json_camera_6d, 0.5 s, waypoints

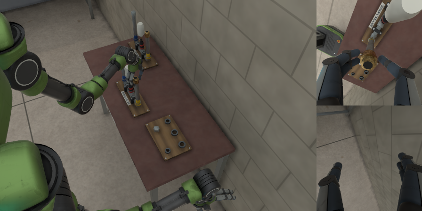R 231 391 1125, 55 41 72, 79 -54 -29, 126, tips 0 -75 146, 12 74 147, -12 74 147. L -125 -141 1572, -2 67 74, 62 -57 54, 42, tips 0 30 146, 12 -29 146, -12 -29 146. Base. Camera 2129, -1 -63 -78
{"right": {"position": [0.231, 0.391, 1.125], "rotation": [-0.275, -0.731, 0.624, 0.787, -0.544, -0.292], "gripper": 0.126, "thumb": [0.000, -0.075, 0.146], "index": [0.012, 0.074, 0.147], "middle": [-0.012, 0.074, 0.147]}, "left": {"position": [-0.125, -0.141, 1.572], "rotation": [-0.785, -0.470, 0.404, 0.619, -0.572, 0.538], "gripper": 0.042, "thumb": [0.000, 0.030, 0.146], "index": [0.012, -0.029, 0.146], "middle": [-0.012, -0.029, 0.146]}, "base": [0.000, 0.000, 0.000]}

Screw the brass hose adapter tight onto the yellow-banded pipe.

{"right": {"position": [0.231, 0.391, 1.125], "rotation": [-0.280, -0.732, 0.622, 0.786, -0.547, -0.289], "gripper": 0.126, "thumb": [0.000, -0.075, 0.146], "index": [0.012, 0.074, 0.147], "middle": [-0.012, 0.074, 0.147]}, "left": {"position": [-0.125, -0.140, 1.571], "rotation": [-0.784, -0.471, 0.405, 0.621, -0.569, 0.539], "gripper": 0.029, "thumb": [0.000, 0.023, 0.146], "index": [0.012, -0.023, 0.147], "middle": [-0.012, -0.021, 0.147]}, "base": [0.000, 0.000, 0.000]}
